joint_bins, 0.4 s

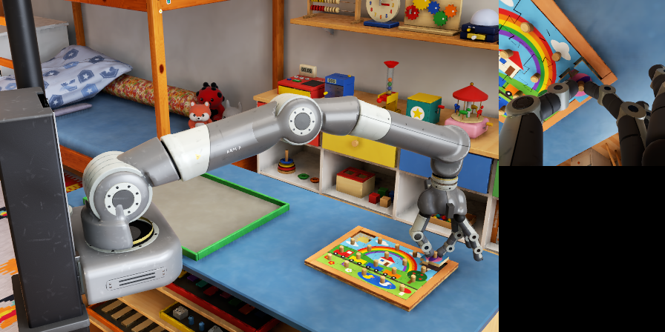R joints 2 71 -12 41 -11 82 -12, 814 -66 58, 0 0 -100, 93 -37 0, 6, tips 0 -17 175, 30 98 175, 0 12 178, -30 96 176. Torso joints 741. Base. Camera -130 -1078 845, 37 84 -39, 91 -40 -2

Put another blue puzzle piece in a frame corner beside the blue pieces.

130 129 131 132 133 121 128 0 128 128 128 128 128 128 128 128 128 128 128 128 128 128 128 128
